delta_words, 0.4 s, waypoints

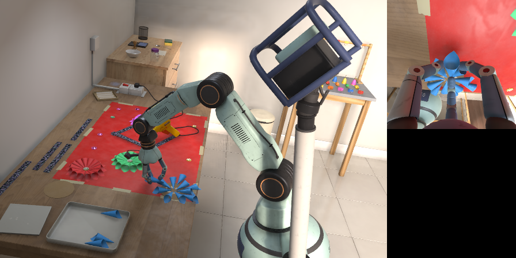R -53 923 1328, 20 98 -1, 46 -9 88, 33, tips 0 -24 148, 19 12 146, -23 13 147. Base. Camera 1722, 6 45 89, 99 -13 0

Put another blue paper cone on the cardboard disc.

R right 1 down 13 away 2 tipaway 1 cw 3 tipright 1 close 3t500502499i498497499m499500500 B500500500
